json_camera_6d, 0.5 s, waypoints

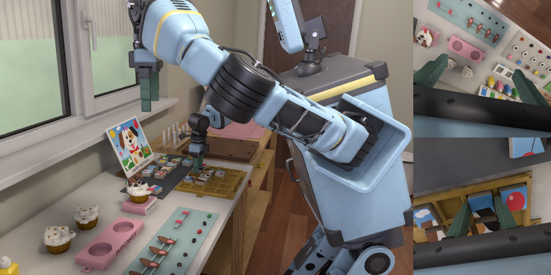R -37 134 1526, -2 95 31, 31 -29 91, 40. L -131 -86 828, -2 95 30, -1 30 -95, 110. Base. Camera 605, 2 -95 -30
{"right": {"position": [-0.037, 0.134, 1.526], "rotation": [-0.952, -0.112, 0.285, 0.306, -0.285, 0.909], "gripper": 0.040}, "left": {"position": [-0.131, -0.086, 0.828], "rotation": [1.000, 0.026, -0.005, -0.013, 0.300, -0.954], "gripper": 0.110}, "base": [0.000, 0.000, 0.000]}

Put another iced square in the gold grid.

{"right": {"position": [-0.054, 0.100, 1.536], "rotation": [-0.952, -0.121, 0.283, 0.306, -0.282, 0.909], "gripper": 0.046}, "left": {"position": [-0.131, -0.086, 0.828], "rotation": [1.000, 0.026, -0.005, -0.013, 0.300, -0.954], "gripper": 0.110}, "base": [0.000, 0.000, 0.000]}
